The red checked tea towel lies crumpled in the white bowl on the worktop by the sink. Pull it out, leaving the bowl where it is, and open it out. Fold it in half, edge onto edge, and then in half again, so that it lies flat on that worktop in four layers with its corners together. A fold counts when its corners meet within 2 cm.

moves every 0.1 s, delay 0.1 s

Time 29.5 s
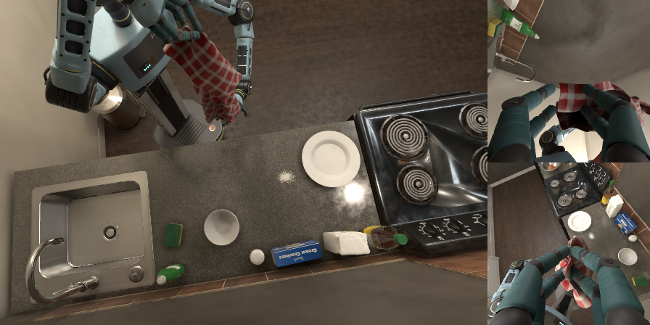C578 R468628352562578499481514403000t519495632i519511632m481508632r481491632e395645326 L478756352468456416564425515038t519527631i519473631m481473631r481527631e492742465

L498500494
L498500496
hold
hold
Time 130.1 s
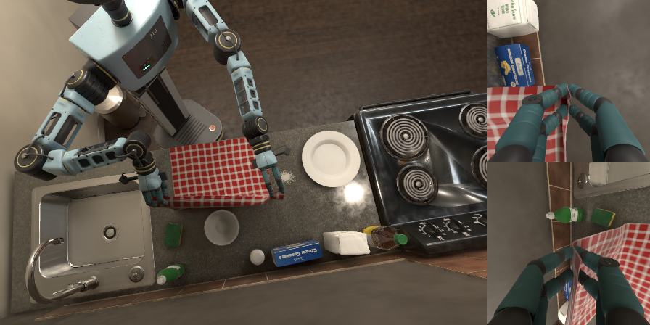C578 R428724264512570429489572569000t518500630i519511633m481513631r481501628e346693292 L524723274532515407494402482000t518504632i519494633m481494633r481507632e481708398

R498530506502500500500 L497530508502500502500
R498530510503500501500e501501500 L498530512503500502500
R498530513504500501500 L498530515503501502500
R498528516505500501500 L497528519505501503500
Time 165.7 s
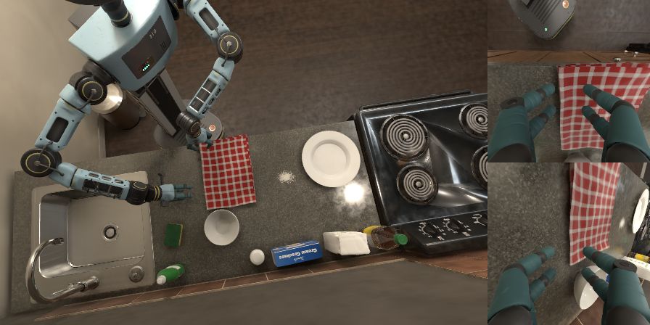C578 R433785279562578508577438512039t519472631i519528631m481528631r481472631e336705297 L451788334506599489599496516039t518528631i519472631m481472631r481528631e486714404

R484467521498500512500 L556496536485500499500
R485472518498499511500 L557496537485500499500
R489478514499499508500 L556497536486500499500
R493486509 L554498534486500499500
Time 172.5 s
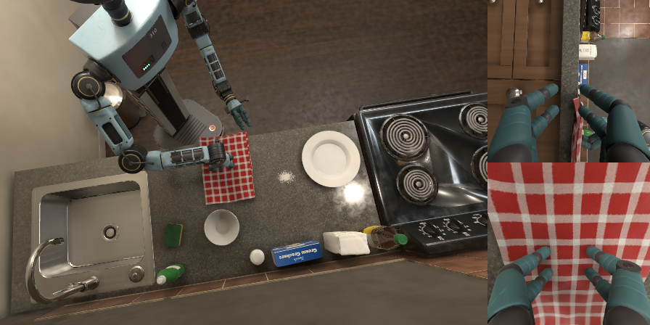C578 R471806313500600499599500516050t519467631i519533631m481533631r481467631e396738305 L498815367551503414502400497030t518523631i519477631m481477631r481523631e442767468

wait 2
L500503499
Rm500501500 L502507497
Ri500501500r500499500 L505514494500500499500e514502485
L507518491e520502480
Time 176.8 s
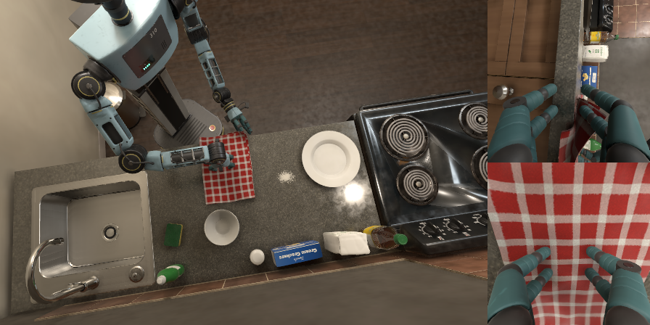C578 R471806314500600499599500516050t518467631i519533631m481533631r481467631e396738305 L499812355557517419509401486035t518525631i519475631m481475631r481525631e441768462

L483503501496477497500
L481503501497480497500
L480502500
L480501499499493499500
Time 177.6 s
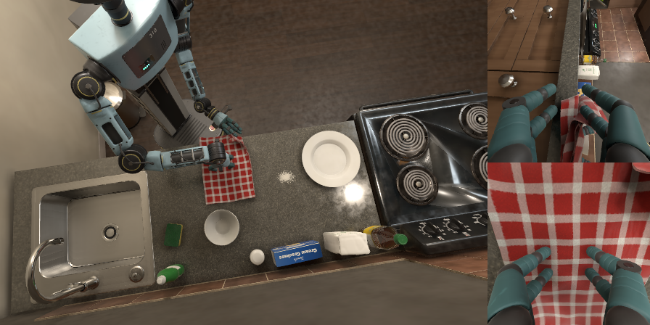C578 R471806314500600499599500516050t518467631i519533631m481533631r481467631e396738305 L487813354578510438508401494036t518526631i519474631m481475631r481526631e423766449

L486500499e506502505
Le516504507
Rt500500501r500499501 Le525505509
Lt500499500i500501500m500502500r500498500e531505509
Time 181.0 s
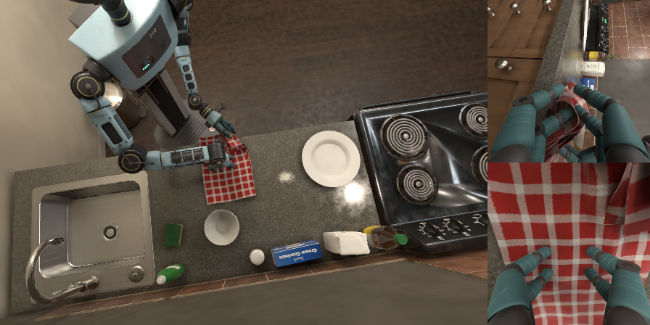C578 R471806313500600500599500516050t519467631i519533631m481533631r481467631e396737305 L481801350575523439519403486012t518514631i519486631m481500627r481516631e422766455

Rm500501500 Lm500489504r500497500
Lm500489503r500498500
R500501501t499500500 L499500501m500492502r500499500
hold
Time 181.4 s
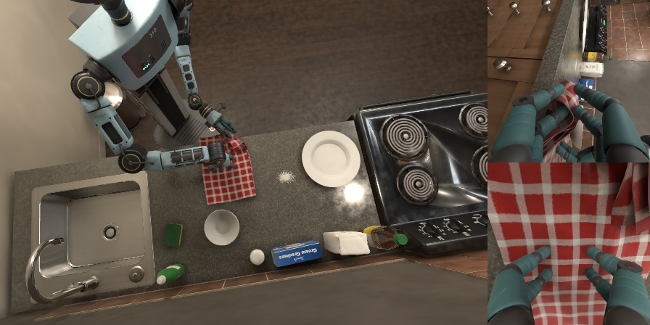C578 R471806313500600499599500516050t519467631i519533630m481533631r481467631e396738305 L481801350576522439518402488012t518514631i519486631m481491630r481514631e422766455

Ri500500501 Lm500497501
Rt500500501r500501501
hold
hold
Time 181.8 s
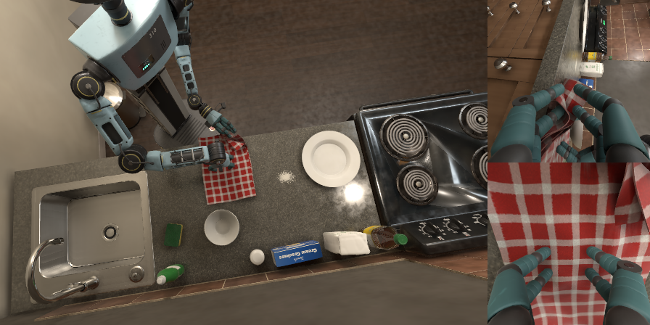C578 R471806313500600499599500516050t518467631i519533631m481533631r481467631e396738305 L481801350576522439518402488012t518514631i519486631m481487631r481514631e422766455

R499501501
hold
hold
hold
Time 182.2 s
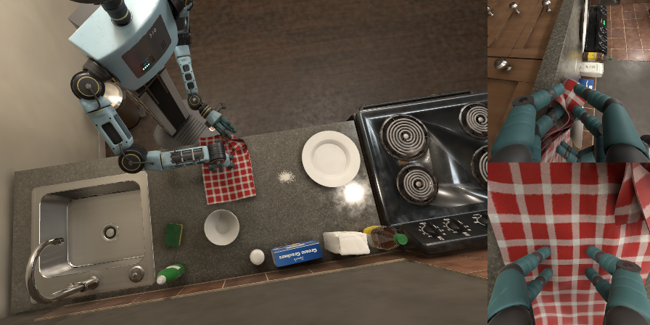C578 R471806313500600499599500516050t519467631i519533631m481533631r481467631e396738305 L481801350576522439518402488012t518514631i519486631m481486631r481514631e422766455

hold
L502499502
L505499502501500501500
L508498503
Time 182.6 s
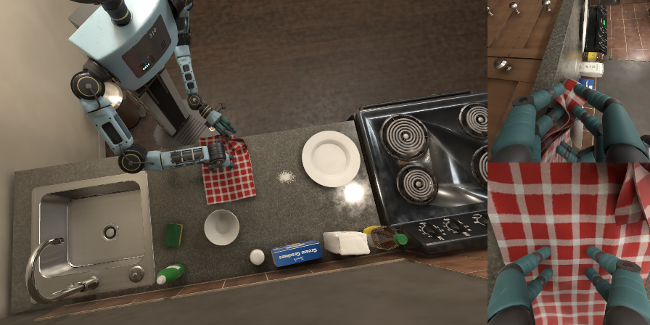C578 R471806313500600499599500516050t519467631i519533631m481533631r481467631e396738305 L481801350576522439518402488012t518514631i519486631m481486631r481514631e422766455

L511498503502500501500
L512499504502500500500
Rt500499499m500500501 L513500504
Rm500499500r500500499 L513502503
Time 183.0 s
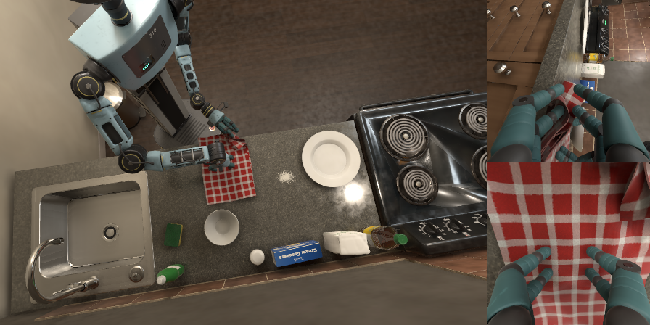C578 R471806313500600499599500516050t519467631i519533631m481533631r481467631e396738305 L485801351575524439519403486012t518514631i519486631m481486631r481514631e422766455

Rm500499500 L512503503
L510503503
L507503503
Rt500500501
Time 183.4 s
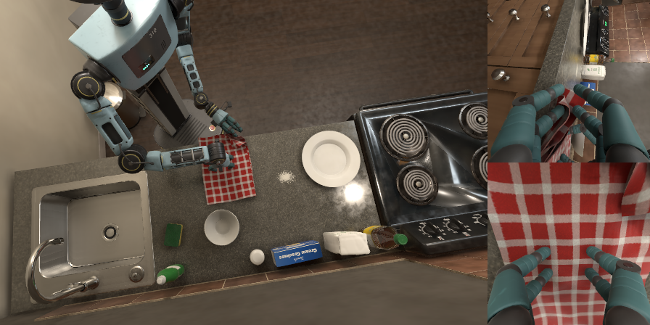C578 R471806313500600499599500516050t519467630i519533631m481533631r481467631e396738305 L489802352576524439519403485012t518514631i519486631m481486631r481514631e423767455

Rm500501500
hold
Rr500500501
hold
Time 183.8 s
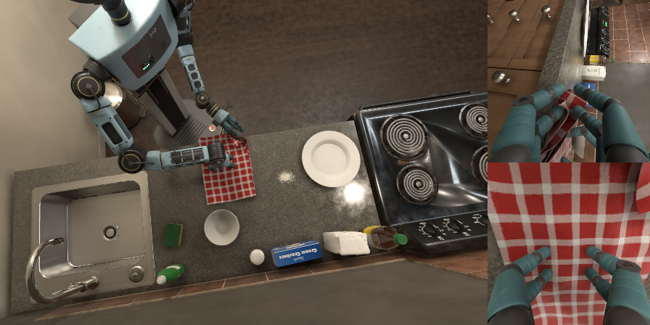C578 R471806313500600499599500516050t519467631i519533631m481533631r481467630e396738305 L490802352576524439519403485012t518514631i519486631m481486631r481514631e424767455

hold
hold
L500500501t500495500i500504500m500505500r500495500
L500501501
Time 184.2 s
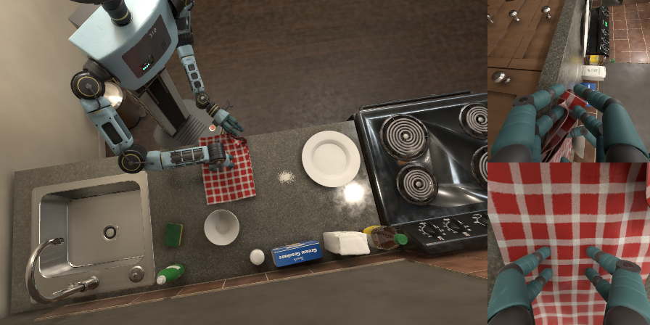C578 R471806313500600499599500516050t519467631i519533631m481533631r481467631e396738305 L490802352576524439519403485012t518514631i519486631m481486631r481514631e424767455

L499502501t500495500i500504500m500505500r500495500
L498503501t500495500i500504500m500505500r500495500
L498504501t500495500i500504500m500505500r500495500
L498504501t500495500i500504500m500505500r500494500
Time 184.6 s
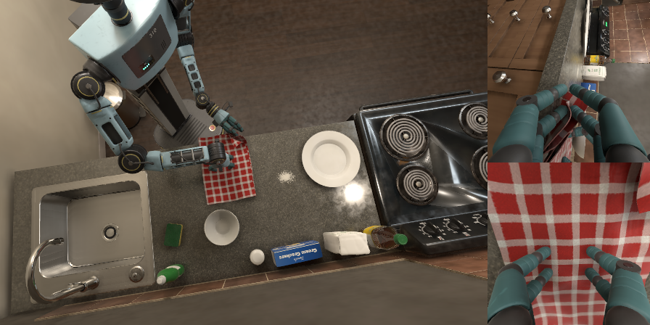C578 R471806313500600499599500516050t519467631i519533631m481533631r481467631e396738305 L490803352576524439519403485001t518508631i519491631m481491631r481508631e424767455

L499503501t500495500i500504500m500507499r500493499
L499503501501500500500t500494500i500505500m500508499r500492499
Rr500501500 Li500506499m500504498r500496498
Li500507499m500504498
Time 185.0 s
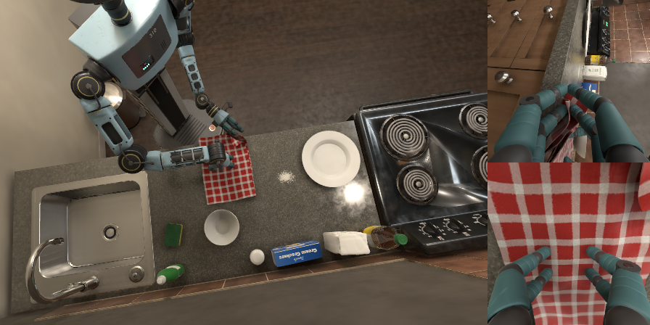C578 R471806313500600499599500516050t519467631i519533631m481533631r481467631e396738305 L489804352576524439519403485000t518504633i519492632m481491633r481508633e425767455

Lt500496498m500507497r500493497
Lt500490495i500513494m500516493r500484493
Rr500500499 Lt500482489i500524485m500527485r500473485
Lt500475484i500535475m500538475r500463474
Rm500500499 Lt500474483i500536473m500540472r500461472
Lr500461471
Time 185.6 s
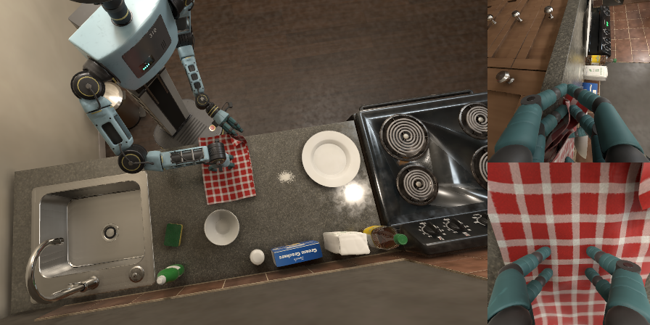C578 R471806313500600499599500516050t519467631i519533631m481533631r481467630e396738305 L489804352576525439519403484000t518502632i519493632m481492633r481508633e425767455

Ri500501500
Rm500500501r500500501
Rm500500501
hold
Rt500500499
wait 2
L501499501
L503500502
Rt500500501 L506500502499501500500
L508500503
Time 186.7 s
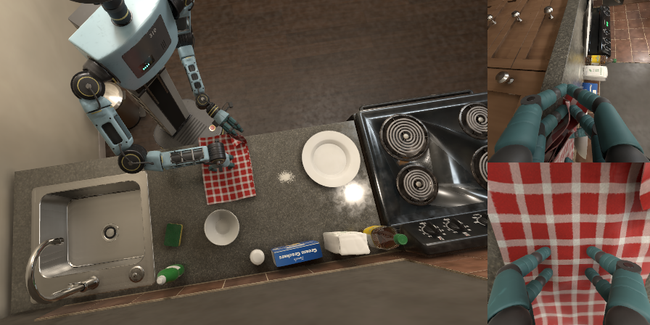C578 R471806313500600499599500516050t519467630i519533631m481533631r481467631e396738305 L490804353576525439519403484000t518502632i519493632m481492633r481508633e425767455

Ri500500499 L509500503
L510501504
L508501503
Ri500500501 L506501503
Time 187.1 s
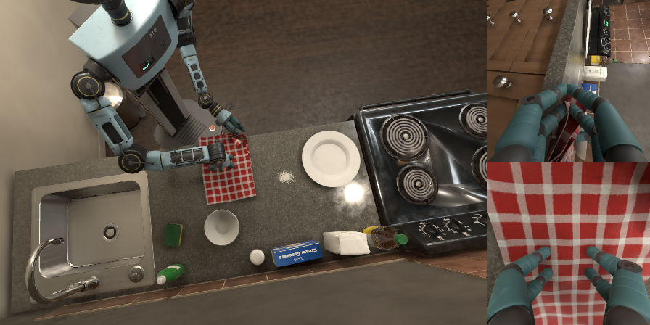C578 R471806313500600499599500516050t519467631i519533630m481533631r481467631e396738305 L493805353575524439519403485000t518502632i519493632m481492633r481508633e427767456

Ri500500501
L502499501
Rr500500499
hold
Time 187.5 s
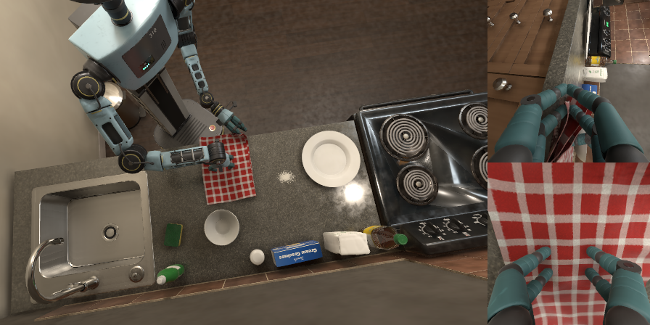C578 R471806313500600499599500516050t519467631i519533631m481533631r481467631e396738305 L494805354575524438519403485000t518502632i519493632m481492633r481508633e427767456

hold
hold
hold
Rr500500501
hold
hold
Rt500499500
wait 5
Rm500500499
Ri500500501
hold
hold
Rm500500501
hold
hold
Ri500500499r500501499
hold
hold
hold
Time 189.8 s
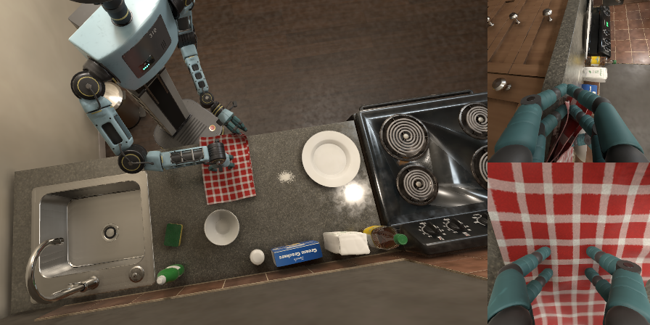C578 R471806313500600499599500516050t519467631i519533631m481533631r481467630e396738305 L494805354575524438519403485000t518502632i519493632m481492633r481508633e427767456

L501500501
Rt500501500r500500501 L502500501
Rt500501500i500500501 L505501502
Rt500500501 L507501502500499500500
Rt500499500 L507501502
L506500502
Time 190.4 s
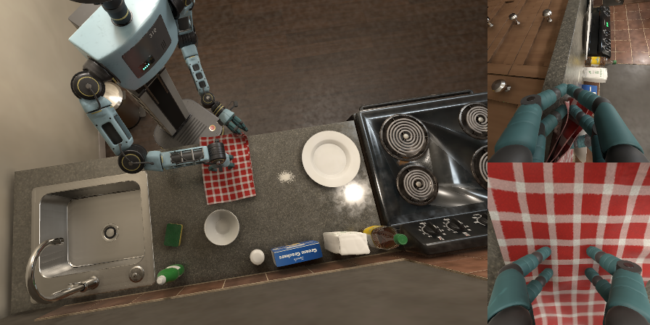C578 R471806313500600499599500516050t519467631i519533631m481533631r481467631e396738305 L496805354575524439519403485000t518502632i519493632m481492633r481508633e428767456

Rr500499500
hold
hold
Rm500501499
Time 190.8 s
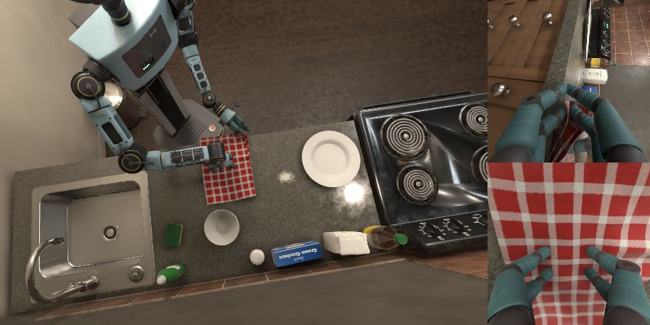C578 R471806313500600499599500516050t519467631i519533631m481533631r481467631e396738305 L497805354575524439519403485000t518502632i519493632m481492633r481508633e429768455

hold
hold
hold
Rt500500501m500500501
hold
hold
Rt500500499i500500499
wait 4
Rt500500501i500500501
hold
Rm500499500
hold
hold
Rt500499500
Rm500500499
hold
hold
hold
Rm500500501
hold
hold
Rr500499499
hold
hold
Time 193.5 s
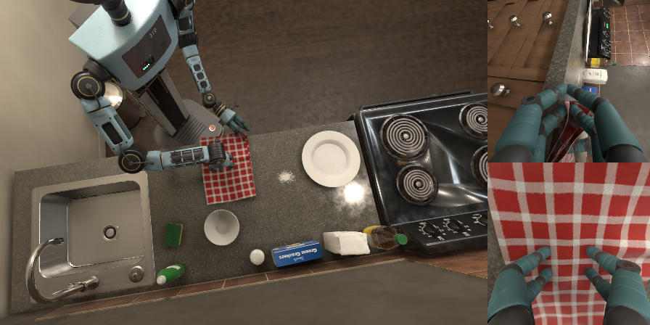C578 R471806313500600499599500516050t519467631i519533631m481533631r481467631e396738305 L497805354575524439519403485000t518502632i519493632m481492633r481508633e429768455

hold
Rr500500501
Rr500501501
hold
hold
Rm500500499
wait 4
Rm500500501
Rt500499500
hold
Rt500499499i500500499 L501500501
L502500502
L503500503500500499500
L503500503
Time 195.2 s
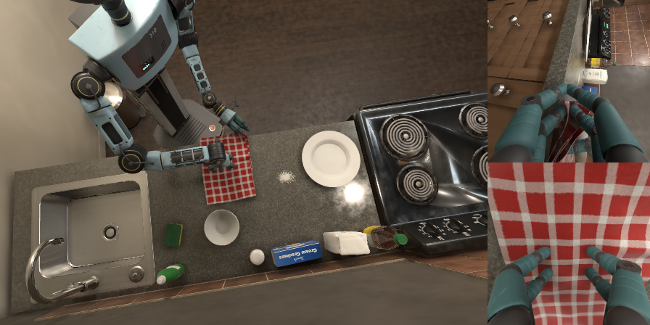C578 R471806313500600499599500516050t519467630i519533631m481533631r481467631e396738305 L497805354575524439519403485000t518502632i519493632m481492633r481508633e429768455

L502500503t500479486i500532478m500535476r500465476
Rt500500501i500500501 Lt500492493i500518489m500520488r500480488
Lt500506499i500501498m500502497r500498497
L500500501t500510500i500495499m500496498r500504498
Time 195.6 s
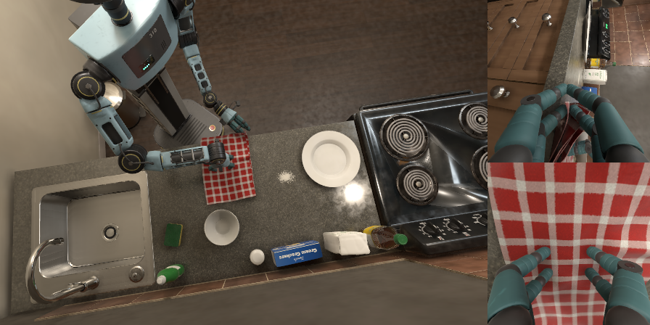C578 R471806313500600499599500516051t519466630i519533630m481533631r481467631e396738305 L498805355576524439518403485000t518503631i519493632m481492633r481508633e430768456

Lr500505499
Lm500495499r500505499
Rm500500499 Lm500498500r500503500
Lr500501500
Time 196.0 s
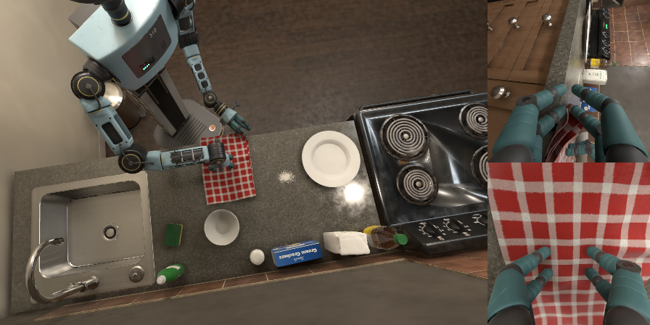C578 R471806313500600499599500516050t519467631i519533631m481533631r481467631e396738305 L498805355576524439518403485007t518512631i519489631m481489631r481512631e430768456

L501499502
L502499503
L505500505r500499500
L507500507t500501500i500498500m500499500r500501500
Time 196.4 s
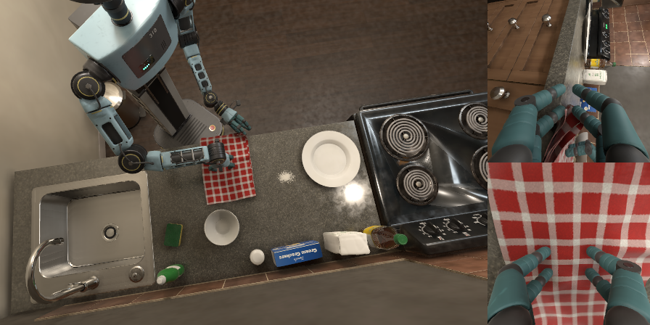C578 R471806313500600499599500516050t519467631i519533631m481533630r481467631e396738305 L499805355576524439518403485009t518512631i519488631m481488631r481513631e430768456

Rm500500501 L509499509t500506500i500494500m500494500r500505500
Rt500500501 L510498511
Rt500501500 L511497512
L512496514
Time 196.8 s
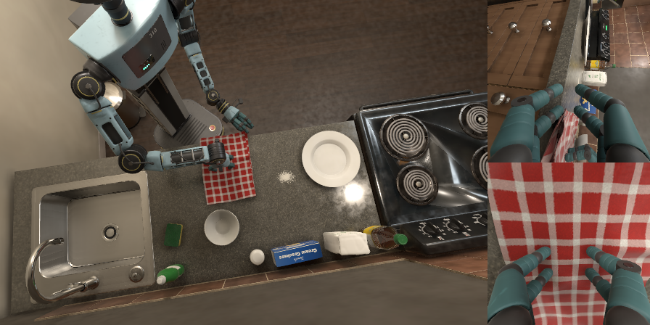C578 R471806313500600499599500516050t519467631i519533631m481533631r481467631e396738305 L502805358576524439518403485018t518517631i519483631m481483631r481516631e431768458

L511496513
L509497512r500501500
L507497508
hold
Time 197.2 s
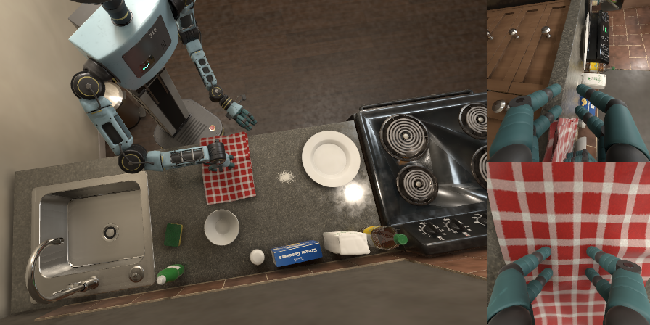C578 R471806313500600499599500516050t519467631i519533631m481533631r481467631e396738305 L505804362576524439518403485020t518518631i519482631m481482631r481518631e431767461

L501499502
Rt500499500i500499500
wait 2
R500498501t500492500i500507500m500507499r500493499
R500495500t500479499i500520500m500520499r500480499
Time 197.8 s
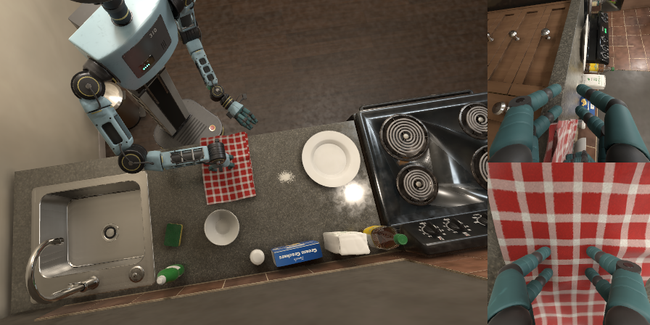C578 R471806313500600499599500516050t519467631i519533631m481533631r481467631e396738305 L506804363576524439518403485020t518518631i519482631m481482631r481518631e432767462

R501491500t500477499i500523500m500523499r500477499
R502487499t500486499i500517499m500514500r500486500
R505487495t500498500i500505499m500504500r500496500
R508489490t500503500i500499499
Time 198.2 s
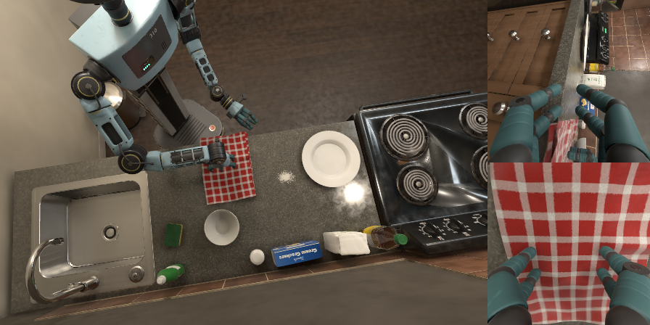C578 R471803313500600499599500516092t519445630i519553631m481553631r481447631e396737305 L506804363576524439518403485020t518518631i519482631m481482631r481518631e431767462

R512493484i500497500
R515496479500501500500t500502500
R517498477m500499500
R517500476
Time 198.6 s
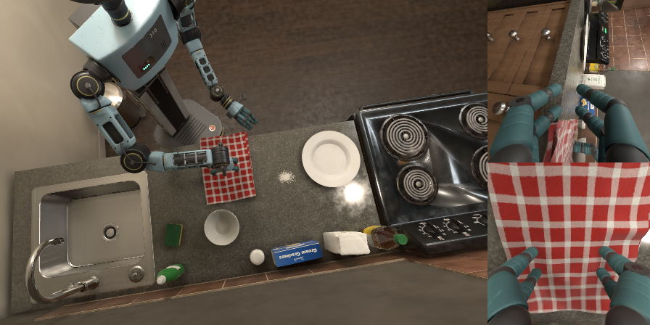C578 R476801307500600499599500516086t519449631i519551631m481551631r481449631e399735305 L506804363576524439518403485020t518518631i519482631m481482631r481518631e431767462

R516501478
R512504482
R508507487
R505510492
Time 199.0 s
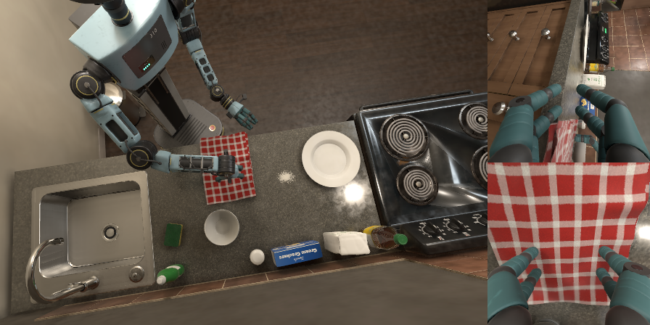C578 R481802300500600500599501515086t519449631i519551631m481551631r481449631e406733308 L506804363576524439518403485020t518518631i519482631m481482631r481518631e431767462

R502510496
R501508498
R500505499
R500502500
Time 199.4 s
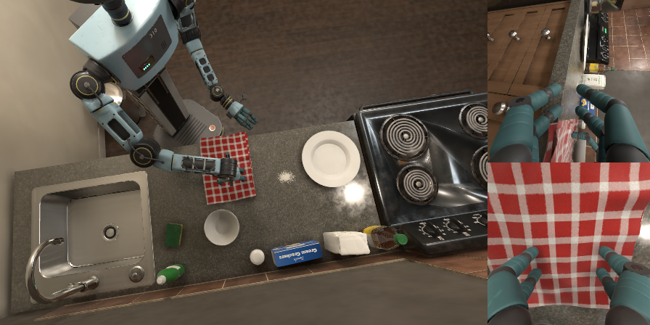C578 R482805298500600499599500515086t519449631i519551631m481551631r481449631e408733310 L506804363576524439518403485020t518518631i519482631m481482631r481518631e431767462

hold
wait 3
R499500501
R499501501
hold
